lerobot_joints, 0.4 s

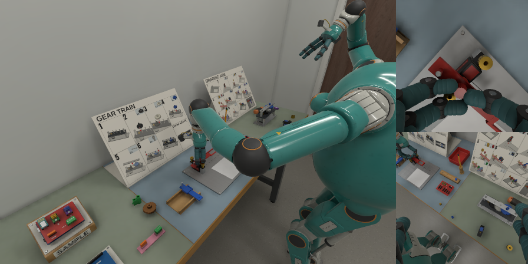R joints 66 91 13 136 -56 90 -48, 288 -199 405, 45 44 -78, 61 -79 -9, 126, tips 0 -75 146, 12 74 147, -12 74 147. L joints 50 74 -34 97 -100 93 -19, 463 397 60, 0 0 -100, 66 -75 0, 0, tips 0 10 129, 12 -13 131, -12 -1 127. Torso joints 466. Base. Camera 30 897 589, 57 -64 -51, -76 -65 -2
{"right_j1.pos": 65.7, "right_j2.pos": 91.4, "right_j3.pos": 12.9, "right_j4.pos": 136.4, "right_j5.pos": -56.3, "right_j6.pos": 90.0, "right_j7.pos": -47.9, "right_grip.pos": 100, "right_thumb_x.pos": 0.0, "right_thumb_y.pos": -74.9, "right_thumb_z.pos": 145.6, "right_index_x.pos": 11.5, "right_index_y.pos": 73.6, "right_index_z.pos": 146.7, "right_middle_x.pos": -11.5, "right_middle_y.pos": 73.6, "right_middle_z.pos": 146.7, "left_j1.pos": 49.9, "left_j2.pos": 73.9, "left_j3.pos": -34.0, "left_j4.pos": 96.6, "left_j5.pos": -99.8, "left_j6.pos": 92.8, "left_j7.pos": -19.1, "left_grip.pos": 0, "left_thumb_x.pos": 0.0, "left_thumb_y.pos": 10.3, "left_thumb_z.pos": 129.4, "left_index_x.pos": 11.5, "left_index_y.pos": -12.9, "left_index_z.pos": 130.9, "left_middle_x.pos": -11.5, "left_middle_y.pos": -0.9, "left_middle_z.pos": 126.7, "t1.pos": 465.5, "forward.pos": 0.0, "left.pos": 0.0, "turn_left.pos": 0.0}

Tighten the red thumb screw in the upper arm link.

{"right_j1.pos": 66.0, "right_j2.pos": 91.5, "right_j3.pos": 12.7, "right_j4.pos": 136.4, "right_j5.pos": -56.3, "right_j6.pos": 89.9, "right_j7.pos": -47.9, "right_grip.pos": 100, "right_thumb_x.pos": 0.0, "right_thumb_y.pos": -74.9, "right_thumb_z.pos": 145.6, "right_index_x.pos": 11.5, "right_index_y.pos": 73.6, "right_index_z.pos": 146.8, "right_middle_x.pos": -11.5, "right_middle_y.pos": 73.6, "right_middle_z.pos": 146.8, "left_j1.pos": 49.0, "left_j2.pos": 71.9, "left_j3.pos": -31.2, "left_j4.pos": 95.7, "left_j5.pos": -101.5, "left_j6.pos": 95.1, "left_j7.pos": 20.1, "left_grip.pos": 7, "left_thumb_x.pos": 0.0, "left_thumb_y.pos": 14.8, "left_thumb_z.pos": 129.6, "left_index_x.pos": 11.5, "left_index_y.pos": -17.9, "left_index_z.pos": 131.0, "left_middle_x.pos": -11.5, "left_middle_y.pos": -5.8, "left_middle_z.pos": 127.6, "t1.pos": 465.2, "forward.pos": 0.0, "left.pos": 0.0, "turn_left.pos": 0.0}
